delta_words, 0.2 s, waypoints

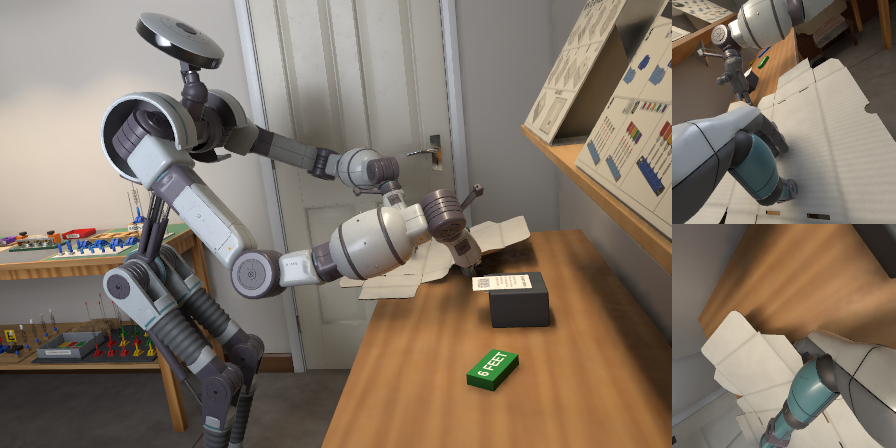R 257 402 1352, -2 13 99, 41 91 -11, 119, tips 21 -14 152, 30 130 153, 6 133 154. L 148 470 1597, 16 99 1, -15 1 99, 49, tips 21 -23 153, 30 -91 155, 6 -93 154. Base. Camera 495, -3 23 97, 99 13 0

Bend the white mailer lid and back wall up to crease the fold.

R left 19 up 6 away 6 tipaway 2 ccw 7 tipright 6t500500500i499492502m500499500 L left 1 down 14 away 2 tipaway 2 open 4t500500500i502492501m500500500 B500500500
